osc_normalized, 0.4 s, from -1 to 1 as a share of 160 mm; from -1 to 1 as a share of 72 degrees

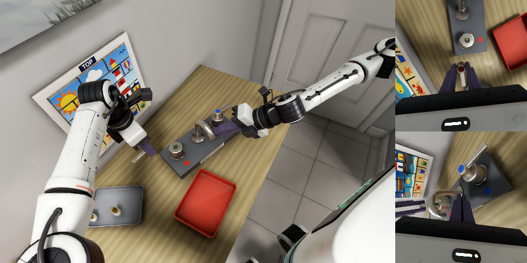R 520 35 67, 57 53 -63, -35 -54 -77, 2. L 562 250 111, 2 -17 -98, -99 -14 0, 25. Base. Camera 174 281 660, 52 -28 -81, -54 -84 -6

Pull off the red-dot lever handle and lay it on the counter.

[-0.020, -0.081, 0.207, -0.012, 0.072, -0.038, 0.91, 0.020, 0.114, -0.479, -0.035, -0.005, -0.002, 0.77, -0.001, -0.001, -0.001]
